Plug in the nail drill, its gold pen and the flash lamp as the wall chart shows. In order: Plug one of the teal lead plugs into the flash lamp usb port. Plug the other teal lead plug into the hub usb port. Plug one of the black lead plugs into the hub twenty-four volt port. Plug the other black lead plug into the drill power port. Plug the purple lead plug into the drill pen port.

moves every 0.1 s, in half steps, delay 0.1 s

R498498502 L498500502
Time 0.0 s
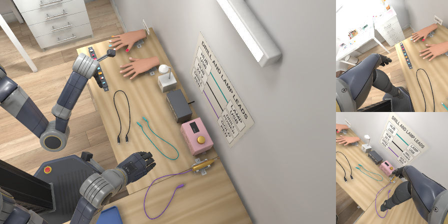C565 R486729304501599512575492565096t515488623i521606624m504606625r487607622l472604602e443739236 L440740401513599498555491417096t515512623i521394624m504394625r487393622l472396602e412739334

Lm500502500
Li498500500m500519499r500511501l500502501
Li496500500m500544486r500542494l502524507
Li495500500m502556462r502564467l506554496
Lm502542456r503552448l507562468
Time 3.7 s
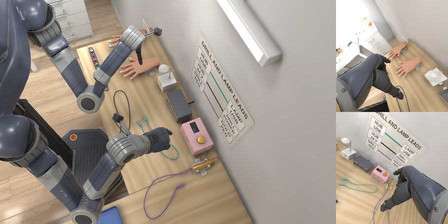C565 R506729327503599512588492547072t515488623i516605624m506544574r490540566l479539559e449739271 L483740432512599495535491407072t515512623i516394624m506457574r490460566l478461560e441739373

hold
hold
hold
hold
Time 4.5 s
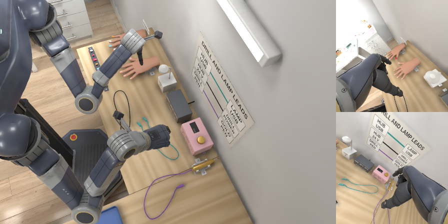C565 R506733331505600509587492548058t515497624i516596625m506544574r490540566l479539559e449740272 L484744433514599499532495405058t515503625i516404626m506457574r490460566l478461560e438741373

R477562567483492492500t500513500i500486500 L509556498520514482500t500491495i500512488
R476568572483490492500t500513500i500487500 L508560500512514476500t500489488i500513483
R475572574483490492500t500513500i500487500 L505550503500512471500t501488484i501510487
R475574574481492492500t500511500i500488500e495518530 L503538505488508471500t501490487i501510494
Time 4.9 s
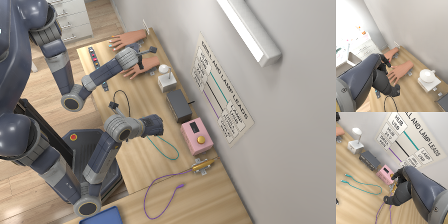C565 R501747345510599497583493555035t515512624i516580625m506544574r490540566l479539559e446746279 L487756433528596509522503403036t516490617i516421611m506457574r490460566l478461560e420753381

R476574572481492492500t500509500i500488500 L501528504482506471500t501488492i501510498
R476572572483490492500t500508500i499493500 L499522504479506473500t501490497i501505500
R476572572484490490500t500509500i499496500 L497520503477506474500t500495499i501505500
R476570570482492490500t500501499i500497499 L497520503477506474500t500497500i500501500
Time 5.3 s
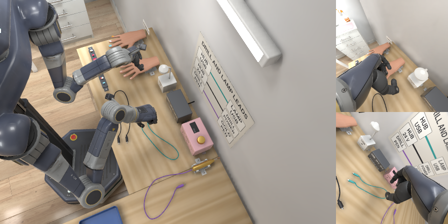C565 R495766363518597482578497562016t515525624i515567625m506543574r490540566l479539559e445751288 L488763433551586493515483403018t517476606i517431608m506457574r490460566l478461560e404761398

R479558559485492493500t501511497i502485496m500500498r500501498l500501499 L502516502481506475500t499500499i500505498m500500499r500500499l501500499
R483546547489494493500t500501500i500498500m500500501r500501500l500501500e517500526 L501510504485504482500t500502500i500502500m500500501
R486542542491494496500t501512498i501491498m500500499r500500498l500500499 L497510503487502487500t500497500m500500501
R486550544489494495500t499497501i499506502m500500501r500500501l501500501 L498516500485504482500t500498500i500501500m500500501e459468610
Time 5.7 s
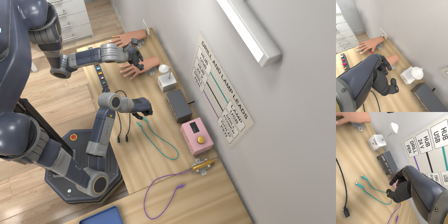C565 R492776373523594474575499566006t516530623i516560624m506543574r490541565l478539559e448751294 L490765434562576483509471405016t517477606i517434607m506457574r490460566l479461559e397762425

R479562557485492493500t500504499i500496499m500500499r500499500l501500500 L498520500482506478500t501491498i501508497m500500497r500499498l500500498e442456604
R477568558485492493500t499495502i499506502m500500501r500500501l501500501 L496522501479506477500t500499500i500501500m500500499r500500501l500500501
R483566547489494493500 L495520503479506477500t501495499i501505499m500500498r500500499l500500499
R490556528495496497500 L498516502484504482500t500502501i499496502m500500502r500500501l500500501
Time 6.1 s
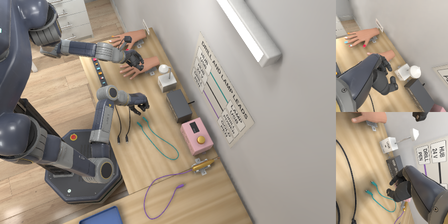C565 R489790385529589465572503569006t515531624i516561625m506543574r490540566l479539559e452751305 L490769434573562471500457410009t517471606i518437607m506457573r490460565l479461559e385754446

R493540511498498498500t500499500 L498510498490502488500
R498524500 L499506496495502493500r500500501
hold
hold
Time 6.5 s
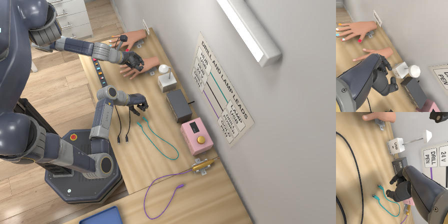C565 R488798388531588464571504570009t515529624i515564626m506544574r490540566l479539560e451751309 L490771433577553466495451413011t517472606i517434608m506457574r490460566l478461559e377749450

L498498500500500500500
hold
hold
hold
R497498497 L497496497
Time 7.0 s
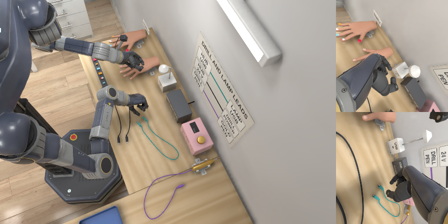C565 R488798388531588464571503570009t515529624i515564626m506544574r490540566l479539560e451751309 L490771434577553465495451413012t517472606i517434608m506457574r490460566l478461559e377749450

hold
L497498497
hold
hold
R501510496
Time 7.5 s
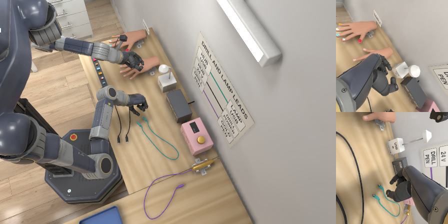C565 R487798388531588464571503570009t515529624i515564626m506544574r490540566l479539560e451751308 L490770433577553466495451413012t517472606i517434608m506457574r490460566l478461559e377749450

R506524493
R508536492500498500500e497500493
R510544492e497500493
R508540494e497502497
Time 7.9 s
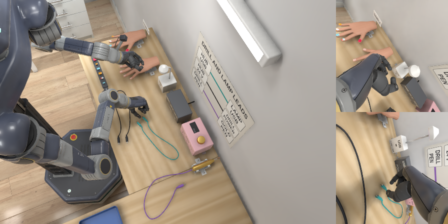C565 R489804387531588464571504571009t515529624i515564626m506544574r490540566l479539560e450752308 L490770433577553465495451413012t517472606i517434608m506457574r490460566l478461559e377749450

R503534497
R500526498502500500500
R498518498
R498510498
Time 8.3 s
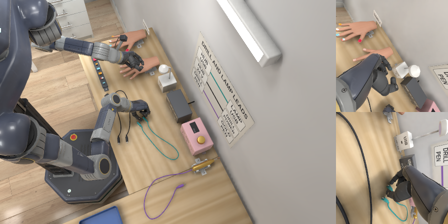C565 R490811386531588465571504571010t515529624i515564626m506544574r490540566l479539560e449752308 L490771433577553466495451413012t517472606i517434608m506457574r490460566l478461559e377749450

hold
hold
Rt500504500i500496500
Rt500505500i500495500
Rt500505500i501495500
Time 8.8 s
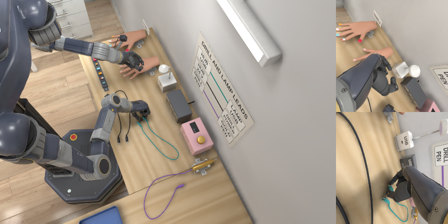C565 R490812386531588465570503571008t515530624i515563625m506544574r490540566l479539560e449752308 L490770433577553466495451413012t517472606i517434608m506457574r490460566l478461559e377749450

Rt500504500i501494500
Rt500504500i501493499
Rt500504500i501492499
Rt500504500i501491499
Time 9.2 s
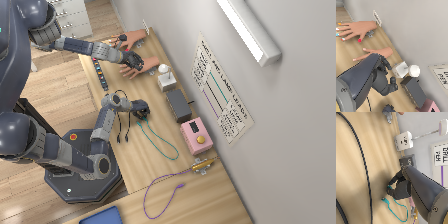C565 R490812387532588465570503571001t515535624i515560626m506543574r490540566l479539560e449752308 L490771433577553466495451413012t517472606i517434608m506457574r490460566l478461559e377749450

Ri501494500
Rt500504499i501494498m500500499r500500499l500500499
Rt501506498i502493497m500500497r500500497l500500497
R497502495i501494497
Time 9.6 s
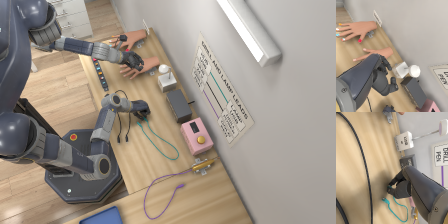C565 R490812386531588465570503571000t515537625i516556627m506543574r490540566l479539559e449752308 L490770433577553466495451413012t517472606i517434608m506457574r490460566l478461559e377749450

R497488495t501506498i501495498m500500497r500500497
R497472497i500497498m500500497r500500497l500500498
R498454498500502500500t501506498i500499498m500500497l500501498
R500446498502504502500m500500497r500501498
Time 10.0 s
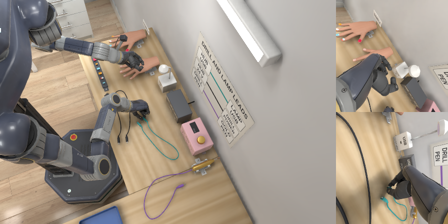C565 R490809386531588465571503571000t515535625i516553626m506544570r490540562l479539556e449752307 L490771433577553465495451413012t517472606i517434608m506457574r490460566l478461559e377749450

R504454501505512507500t501506498
R508468502508522512500
R510482502511528515500e516490518
R512490501511530517500
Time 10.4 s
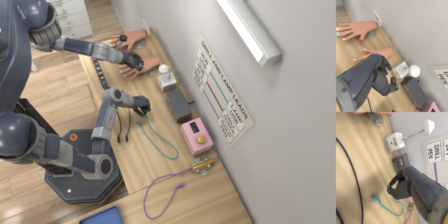C565 R491800386523591466577505564000t515537624i516557625m506544568r490541560l478540555e451751309 L490770433577553466495451413012t517472606i517434608m506457574r490460566l478461559e377749450

R514492501511530517500
R512494501511530517500
R513494499511530517500
R511494498513530517500
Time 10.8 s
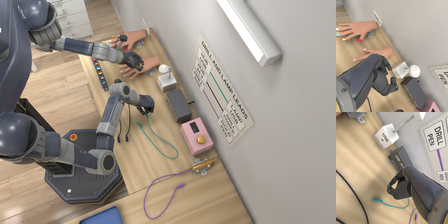C565 R493798387503595470588512545000t515537624i516557625m506544568r490541560l478540555e453749313 L490771433577553466495451413012t517472606i517434608m506457574r490460566l478461559e377749450

R510492500513530517500
R513494499511530517500
R513494499511530515500
R513494499511532515500
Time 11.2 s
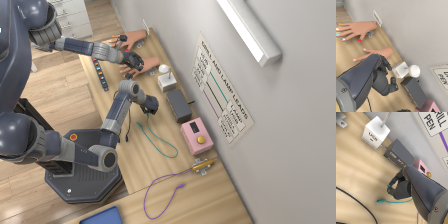C565 R496797388484597480594521525000t515537624i516557625m506544568r490541560l478540555e455748316 L490770433577553466495451413012t517472606i517434608m506457574r490460566l478461559e377749450

R511494498511530517500
R511494498513530517500
R511494498513530517500
R511494498511530517500
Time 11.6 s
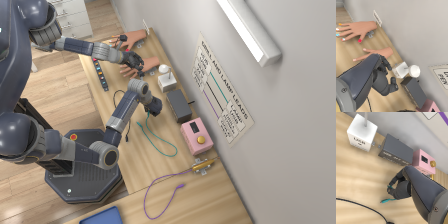C565 R498796389468595494595532505000t515537624i516557625m506544568r490541560l478540555e456747318 L490770433577553466495451413012t517472606i517434608m506457574r490460566l478461559e377749450

R511494498511530517500
R509496498511530515500 L499500496
R509496498511530515500 L499504485
R509494498513530517500e510492500 L498508473e508504500
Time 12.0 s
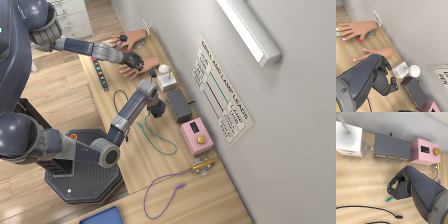C565 R500795389457590511589544486000t515537624i516557625m506544568r490541560l478540555e457746320 L490771433577553466495451413012t517472606i517434608m506457574r490460566l478461559e377749450

R511494496513532517500 L497514460
R511496496511532517500 L497520450
R507496497511530517500 L498522446
R507496497511530517500 L498520444
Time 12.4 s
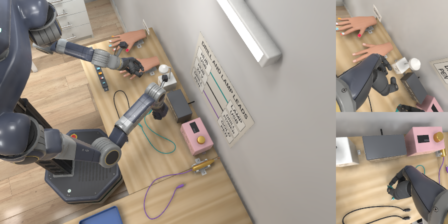C565 R502794390450581530576558471000t515537624i516557625m506544568r490541560l478540555e458745320 L490774425577553466495451413012t517472606i517434608m506457574r490460566l478461559e379751448

R509496498513530517500 L498520444e521514488
R509496498513530517500 L498522446e523512491
R507496497511530515500 L498522446e522514484
R507496497511530515500 L498520444e521516478
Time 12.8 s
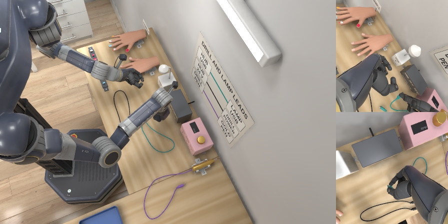C565 R504793391449571549559570460000t515537624i516557625m506544568r490541560l478540555e458745321 L490779414577553466495451413012t517472606i517434608m506457574r490460566l478461559e384753445

R507496497511530517500 L502522447e522518476
R506496499511530517500 L507526448
R504498499511528515500 L516528454
R504498499511524515500 L524526464
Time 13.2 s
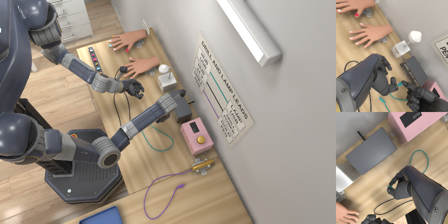C565 R506792391454560565540580455000t515537624i516557625m506544568r490541560l478540555e457746320 L491784402577553466495451413012t517472606i517434608m506457574r490460566l478461559e389757440

R502496498508518512500 L524520477498502500500
R502496498505512505500 L518514485
R500498500502506502500 L508508494500500500500
hold
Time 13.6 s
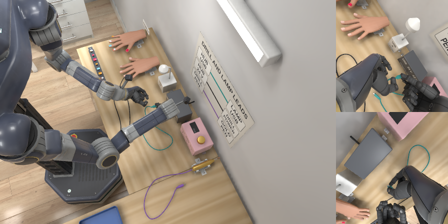C565 R508791392460552575526585455000t515537624i516557625m506544568r490541560l478540555e456746320 L497789396577553465494451413012t517472606i517434608m506457574r490460566l478461559e392760433

L498498502
hold
hold
hold
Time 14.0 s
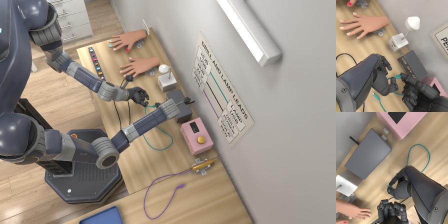C565 R508791392460552575525585454000t515537624i516557625m506544568r490541560l478540555e456746320 L497790396577553465494451413012t517472606i517434608m506457574r490460566l478461559e392760432

hold
L498500500
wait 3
L505502497497500495500
L514508493494502490500
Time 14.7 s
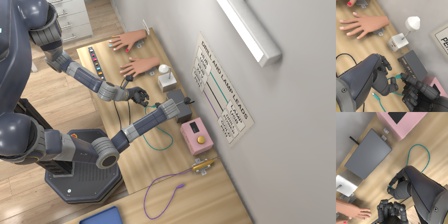C565 R508791392460552575526585454000t515537624i516557625m506544568r490541560l478540555e457746320 L497790396578552465494451413012t517472606i517434608m506457574r490460566l478461559e392760432

L523514489490504488500
L530516486489504485500
Rt502504499m500500501 L528516486491502486500
L523512487494502490500
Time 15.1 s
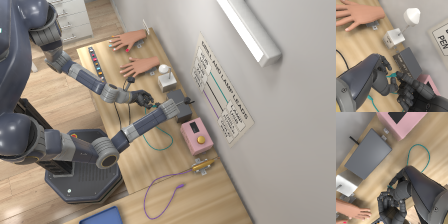C565 R508791392460552575526585454000t515537624i516557625m506544568r490541560l478540555e456746320 L503793394581542460487446417012t517472606i517434608m506457574r490460566l478461559e392760432

L519508488497502495500
L514506491
L507504495
hold
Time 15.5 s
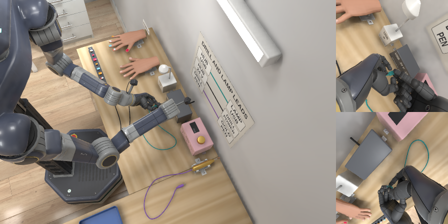C565 R508791392460552575526585454000t517537624i516557625m506544569r490541560l478540555e457746320 L507795391582539458484444418012t517472606i517434608m506457574r490460565l478461559e394761428

L500498498m500499500
Lt501496500i501505500
Rt500506498i501495499m500500499 Lt501495500
Ri501494499r500501499l500500499 Li501506500
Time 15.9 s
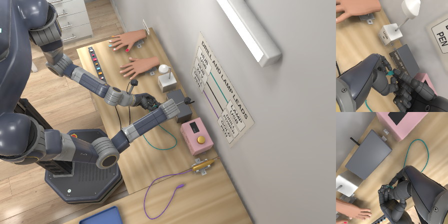C565 R508791392460552575526585454000t517537624i516557625m506544569r490541560l478540555e457746320 L507795391582539458484444418009t517471606i518436608m506456574r490460565l478461559e394761428

Rm500500498 Li501506500
Li500500499
Lt500498500
Lt499497500
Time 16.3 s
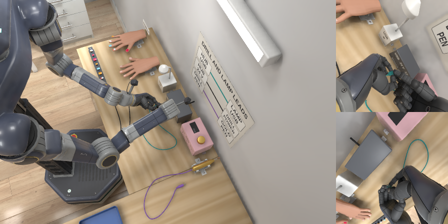C565 R508791392460552575526585454000t516537624i516557626m506544567r490542560l478540554e457746320 L508795392582539458484444418005t518467606i518439608m506456574r490460565l478461559e394761428

Lt500497500
Lt500497500m500501500
Lt500497500
Lt500502500
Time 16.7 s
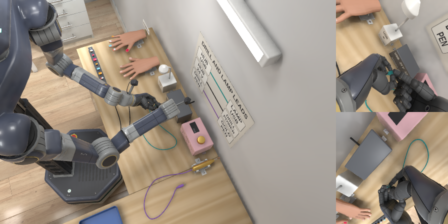C565 R508791392460552575526585454000t516537624i516557626m506544567r490542560l478540554e457746320 L508795391582539458484444418002t518464607i518438608m506456574r490460565l478461559e394761428

Lt501496497i501506497m500500499r500499499l501500499
Lt501489493i502513494m500500497r500500497l501500497
Lt502483489i503517490m500500497
Lt502487493i503514493m500500497r500500497l501500497
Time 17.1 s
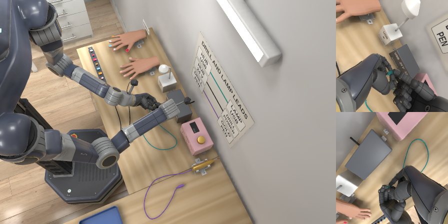C565 R508791392460552575526585454000t516536624i516556626m506544567r490542560l478540554e457746320 L508795391582539458484444418000t518462605i518440607m506456572r490460562l479461557e394761428

Lt502486492i503514492m500500497r500500497l501500498
Lm500500497l500500498
Lt502485491i498515491m500500497r500499497l500500498
R496500499 L498498500i503516491m500500497r500499497l500500498
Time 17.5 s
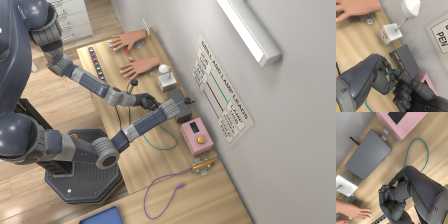C565 R508791392460552575526585454000t516536624i516555626m506544567r490542560l478540554e457746320 L508795391582538458484444418000t517462605i518441607m506456569r490460560l479461554e394761428

R496500499 Lt502485491m500500497l500499498
Rt500506499i500497499r500500499 Lm500500497r500499498
Rt500503499i500499499
Rt500499500i500501500r500500501 Lm500499498r499499499l500499499
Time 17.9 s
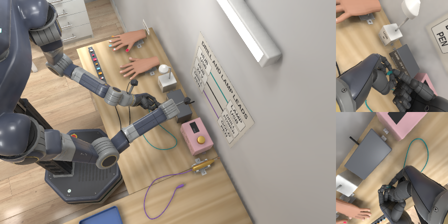C565 R508791392460552575526585454000t516535625i516556626m506544567r490542559l478540554e456746320 L507795391582539458484444418000t517462605i519440607m506456565r490459557l479460552e394761428

R502494492t500498500i500502500r500500501
R512486484t500497500i500503500
R527474471t500497500i499504500 Lt503484490m500500499r500498499l500499499
R538466457500500498500m500500502r500500501l500500501
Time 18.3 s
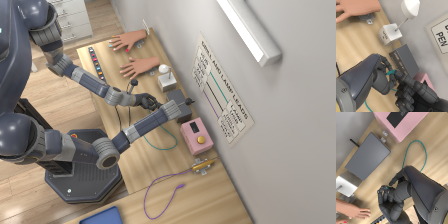C565 R510789389460552575526585454003t515532625i516558625m506544567r490542560l478540554e457746320 L508795391582538458484444418000t517462605i519441607m506455563r490458556l478459552e394761428

R536478451504494491500t500495500i499508500m500500505r500499503l500499503 L495502505503498503500
R526498448508488481500t500497500m500500505r500499505l501499504 L493504511506496508500
R513516452512484474500m500500505l501499504 L489504522511492513500
R506524456513484470500m500500502l500500502 L487508532518488518500
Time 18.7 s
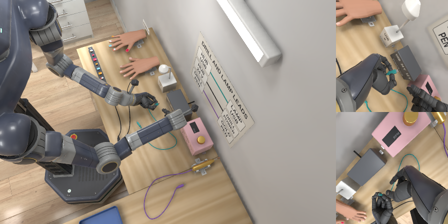C565 R517787379460553575536584460011t515528625i515565625m506544571r490541564l479539557e459745315 L507796393581543461488447416000t518462605i519441607m506455563r490457556l478458551e394761427

R503530458511484470500m500500502r500500502l500500502 L485510538521486523500
R505530458511484470500 L485512540521486525500
R505530460512482472500 L485512540521486525500
R503532460512482472500 L485514542523484526500
